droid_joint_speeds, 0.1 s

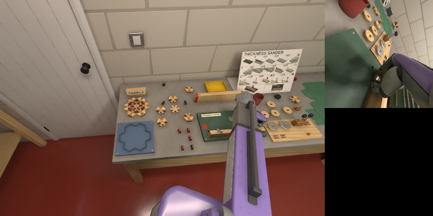R joints 4 78 136 -44 -83 65, 636 -168 47, -35 -16 -92, 37 -93 2, 12, tips 15 26 122, 15 71 123, 6 35 81, -8 30 73, -17 31 64. Torso joints 699. Base. Camera 27 196 831, 57 20 -80, 33 -94 0

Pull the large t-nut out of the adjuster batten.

[0.00, 0.00, 0.000, 0.00, 0.00, 0.00, 0.84, 0.000, 0.000, 0.000, 0.000, 0.000, 0.000, 0.000, -0.002, 0.011, -0.008, 0.013, -0.002, -0.003, -0.001, 0.015, 0.000, 0.000, 0.000, 0.00]
